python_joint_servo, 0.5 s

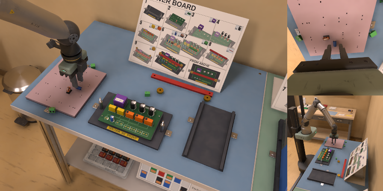R joints 9 31 -10 104 8 45 65, 527 -153 43, 1 0 -100, 100 2 1, 26. Torso joints 503. Base. Camera -4 -616 760, 61 22 -76, 40 -91 6
arm.servo_j([0.164, 0.549, -0.181, 1.819, 0.137, 0.779, 1.136])
arm.gripper.move(0.026)
torso.move(0.503)
base.move(0.000, 0.000, 0.000)

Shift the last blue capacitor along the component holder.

arm.servo_j([0.175, 0.578, -0.169, 1.851, 0.156, 0.700, 1.118])
